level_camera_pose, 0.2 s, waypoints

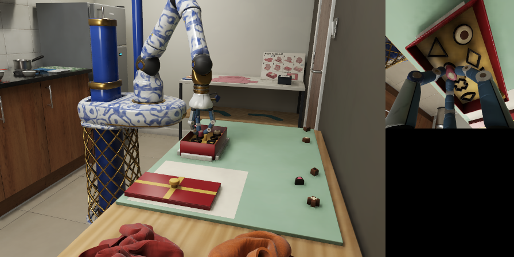R 36 356 1158, 0 100 0, 23 0 -97, 22, tips 0 -18 146, 18 10 146, -16 9 146. Base. Camera 424, 1 29 96, 100 -2 0
R509589540500600500523500403022t500500500i500500500m500500500 B500500500

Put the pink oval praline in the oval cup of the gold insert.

R509589540500600500523500403007t500503499i497498499m503498499
